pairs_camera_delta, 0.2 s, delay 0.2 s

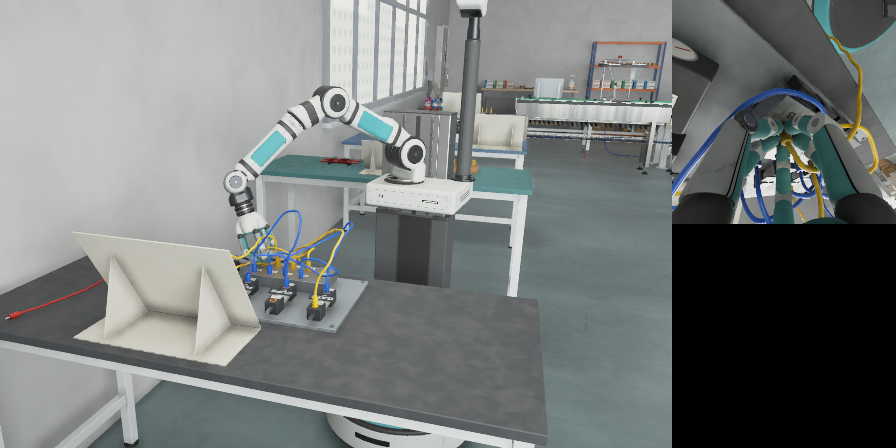R -230 109 1766, 32 94 8, 80 -23 -56, 16, tips 0 -15 144, 14 -5 145, 11 13 144, -10 12 144, -13 -5 144. Base. Camera 1499, 1 -96 -29

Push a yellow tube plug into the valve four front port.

position x=-1 y=-1 z=+0 rotation rx=+0.0 ry=+0.0 rz=+0.0 grip=+39 thumb thumb_x=+0 thumb_y=-17 thumb_z=+3 index index_x=+16 index_y=-5 index_z=+1 middle middle_x=+10 middle_y=+19 middle_z=+2 ring ring_x=-11 ring_y=+18 ring_z=+3 little little_x=-17 little_y=-5 little_z=+3 | base forward=+0 left=+0 turn_left=+0.0
